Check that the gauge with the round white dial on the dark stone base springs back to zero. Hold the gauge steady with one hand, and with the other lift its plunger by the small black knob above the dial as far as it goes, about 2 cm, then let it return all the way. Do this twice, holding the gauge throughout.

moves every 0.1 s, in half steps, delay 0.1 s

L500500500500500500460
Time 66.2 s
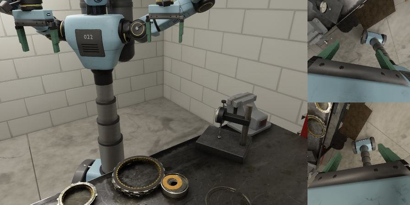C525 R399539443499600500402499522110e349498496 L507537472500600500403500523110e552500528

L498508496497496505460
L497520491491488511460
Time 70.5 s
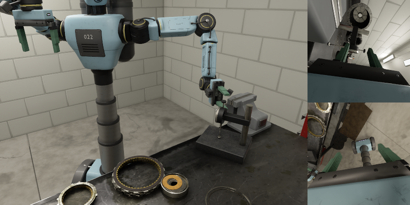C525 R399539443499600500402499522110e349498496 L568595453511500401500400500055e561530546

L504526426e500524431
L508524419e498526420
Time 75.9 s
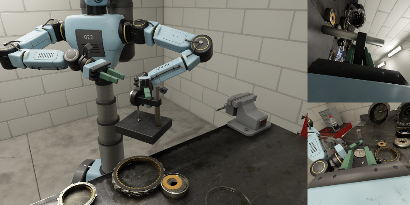C525 R464569453588526461459500409035e342552490 L489585436511501401498400499024e549550500

hold
L496482502
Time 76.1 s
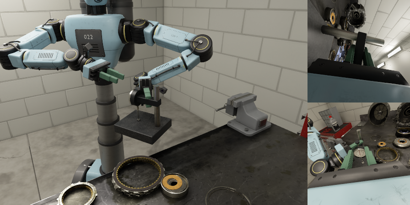C525 R464569453588526461459500409035e342552490 L489585436512501401499400499024e549550499

hold
hold
R496496507 L493476503
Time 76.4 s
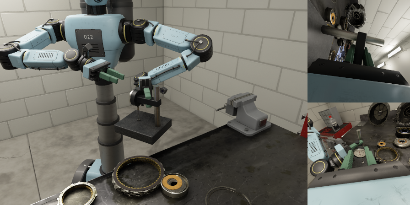C525 R464569453588526461459500409035e342552490 L489585436512501401499400499024e549550499

L493474503
L493474503
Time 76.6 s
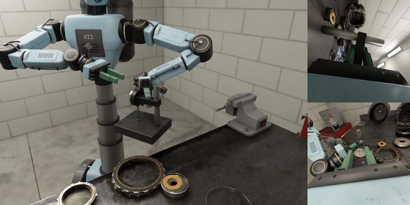C525 R464568453588526461459500409035e342552490 L489584436512501401499400499024e549550499

R497498505
hold
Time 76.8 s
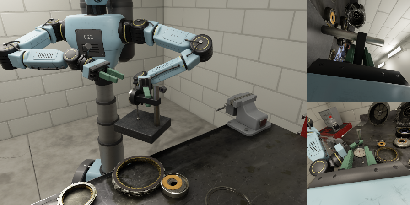C525 R464568453588526461459500409035e342552490 L489584436512501401499400499024e549550499

hold
R525498495e527514496
R549500487497498501500e554516490
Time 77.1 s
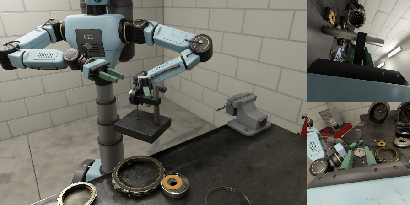C525 R464568453588526461459500409035e342552490 L489584436512501401499400499024e549550499

R562506483e563508489
R555506482
